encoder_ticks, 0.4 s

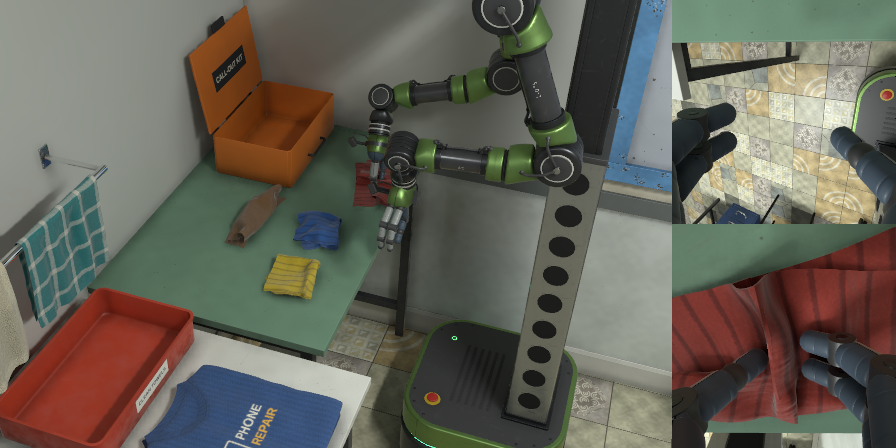R joints -8 0 75 40 -78 81, 426 -107 17, 0 -2 -100, 13 -99 2, 24, tips 0 -21 145, 12 20 146, -12 20 146. L joints 5 -30 119 14 -91 80, 266 269 119, 3 43 -90, -8 -90 -43, 69, tips 0 43 146, 12 -42 146, -12 -42 147. Torso joints 799. Base. Camera -161 1843 1401, 27 -75 -60, -94 -35 1
1963,2044,2906,2505,1158,2965,24,0,-21,145,12,20,146,-12,20,146,2106,1703,3399,2212,1009,2955,69,0,43,146,12,-42,146,-12,-42,147,799,0,0,2048

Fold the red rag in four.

1963,2044,2906,2504,1157,2965,36,0,-27,146,12,26,147,-12,25,147,2105,1703,3399,2212,1009,2955,69,0,43,145,12,-42,146,-12,-42,147,799,0,0,2048
